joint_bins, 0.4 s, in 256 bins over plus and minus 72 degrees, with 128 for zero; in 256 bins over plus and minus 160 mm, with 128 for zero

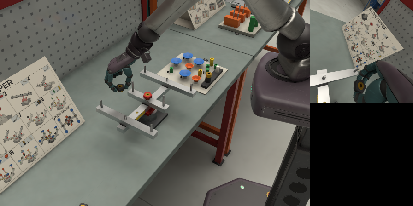R joints -21 47 -20 97 -91 -26 80, 614 124 185, 0 0 -100, 85 52 0, 26, tips 15 26 124, 24 67 125, 6 67 125, -10 43 56, -22 42 51. Torso joints 864. Base. Camera 165 952 909, 27 -71 -65, -94 -35 0

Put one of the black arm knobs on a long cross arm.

122 132 135 134 154 132 102 31 128 128 128 128 128 128 128 128 128 128 128 128 128 128 128 128 128 128 128
